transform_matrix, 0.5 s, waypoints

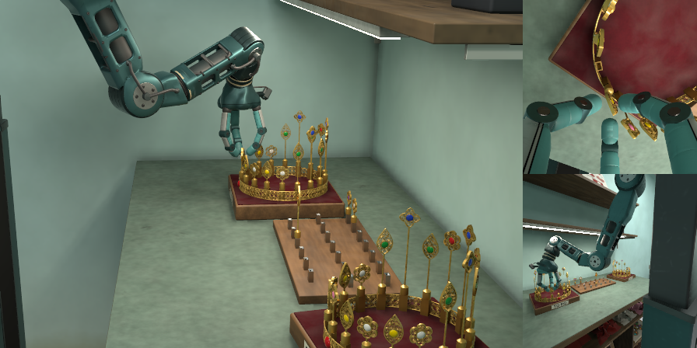R 420 223 118, 5 -11 -99, 19 -97 12, 21, tips 0 -19 153, 16 10 152, -16 9 152. Base. Camera 305 -1393 534, 10 95 -28, 100 -9 1
matrix: 0.980 0.194 0.046 0.420 0.198 -0.974 -0.110 0.223 0.023 0.117 -0.993 0.118; gripper: 0.021; thumb: 0.000 -0.019 0.153; index: 0.016 0.010 0.152; middle: -0.016 0.009 0.152
base: 0.000 0.000 0.000

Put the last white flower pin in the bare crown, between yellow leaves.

matrix: 0.971 0.187 0.148 0.437 0.200 -0.977 -0.078 0.175 0.130 0.105 -0.986 0.165; index: 0.017 0.009 0.152
